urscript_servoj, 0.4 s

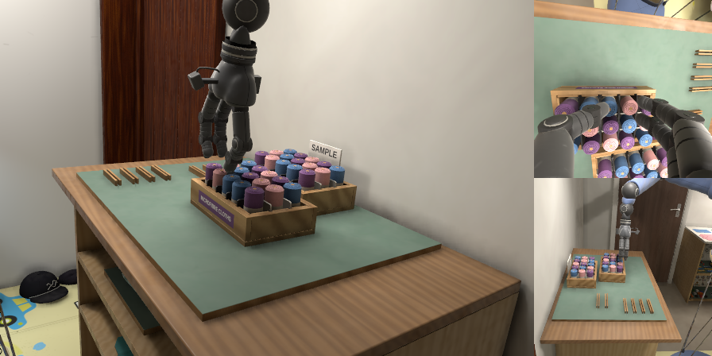R joints 102 39 -111 119 -63 7 64, 642 -109 141, -6 20 -98, -25 95 20, 44, tips 0 -34 176, 15 33 178, -15 32 178. Torso joints 717. Base. Camera 479 -918 339, 29 92 -28, 96 -28 8
servoj([1.7882, 0.6853, -1.9442, 2.0725, -1.1054, 0.1268, 1.1206])
rq_move(181)
set_thumb([0.000, -0.034, 0.176])
set_index([0.015, 0.033, 0.178])
set_middle([-0.015, 0.032, 0.178])
set_torso([0.717])
set_base([0.000, 0.000, 0.0000])

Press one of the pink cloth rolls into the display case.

servoj([1.7904, 0.6850, -1.9420, 2.0729, -1.1078, 0.1310, 1.1223])
set_middle([-0.015, 0.032, 0.177])
set_base([0.000, 0.000, -0.0002])
